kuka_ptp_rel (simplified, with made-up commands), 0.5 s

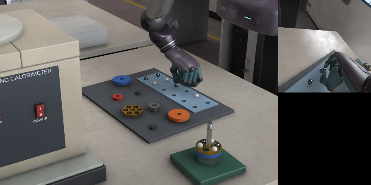R joints -19 66 -33 115 -110 -66 -12, 320 17 28, 0 0 -100, -54 84 0, 2, tips 18 34 106, 18 58 108, 6 44 65, -9 41 58, -21 40 53. Torso joints 728. Base. Camera 1063 1105 631, -42 -80 -43, -88 47 -1

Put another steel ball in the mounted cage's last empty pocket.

PTP_REL {A1 -0.07, A2 -0.43, A3 -0.27, A4 0.10, A5 -0.37, A6 -0.23, A7 0.25}
GRIP(0.0)
SET_index({index_x -0.1, index_y -1.0, index_z 0.6})
SET_middle({middle_x 0.0, middle_y 0.5, middle_z -1.6})
SET_ring({ring_x -0.5, ring_y 1.9, ring_z -1.9})
SET_little({little_x -0.3, little_y 0.8, little_z -1.7})
